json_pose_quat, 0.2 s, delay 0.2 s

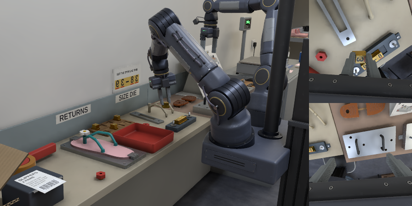R 443 -364 1102, 0 0 -100, 0 -100 0, 110. L 466 -29 906, -11 -15 -98, -57 -80 19, 23. Camera -426 1311 1351, 56 -78 -27, -81 -59 4
{"right": {"position": [0.443, -0.364, 1.102], "rotation": [0.000, -1.000, 0.000, 0.001], "gripper": 0.110}, "left": {"position": [0.466, -0.029, 0.906], "rotation": [0.090, 0.948, -0.304, -0.029], "gripper": 0.023}}

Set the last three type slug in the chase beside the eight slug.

{"right": {"position": [0.443, -0.365, 1.101], "rotation": [0.000, -1.000, 0.000, 0.000]}, "left": {"position": [0.413, -0.088, 0.900], "rotation": [0.063, 0.792, -0.605, -0.046], "gripper": 0.000}}
